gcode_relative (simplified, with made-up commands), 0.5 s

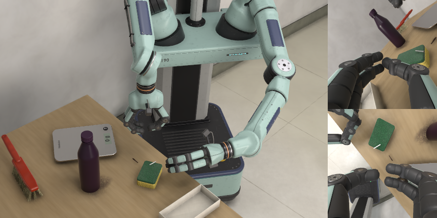R 638 -339 152, 0 1 -100, -12 -99 -1, 10, tips 0 -17 158, 15 16 160, -15 15 160. L 761 -270 95, 16 -99 -5, -74 -9 -67, 0, tips 0 10 174, 15 -7 177, -15 -6 177. Camera 1993 -596 1390, -75 18 -64, 20 98 4

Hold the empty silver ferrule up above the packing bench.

T1 G91 G1 X8.5 Y-2.3 Z-27.0 A-0.3 B-0.3 C25.9 S10.7
T2 G91 G1 X0.2 Y0.1 Z4.6 A-0.9 B-0.7 C0.0 S14.9
T2 M100 (thumb) 0.0 2.4 0.6
T2 M100 (index) 0.0 -2.9 -0.9
T2 M100 (middle) 0.0 -6.3 0.3
